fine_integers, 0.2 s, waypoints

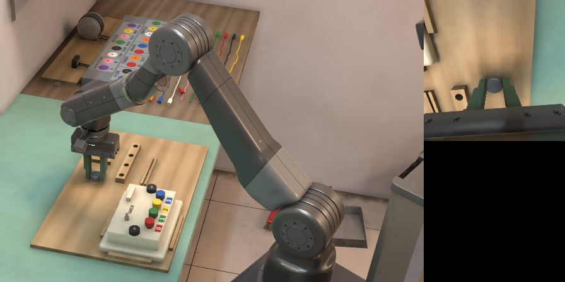R 648 46 29, 0 0 -100, 87 50 0, 27. Base. Camera -423 990 1107, 50 -66 -56, -76 -64 8
64825,4595,2866,-15682,-27183,11,2689,0,0,0

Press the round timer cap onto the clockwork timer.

64613,4664,5177,-15690,-27186,-6,0,-10,14,0
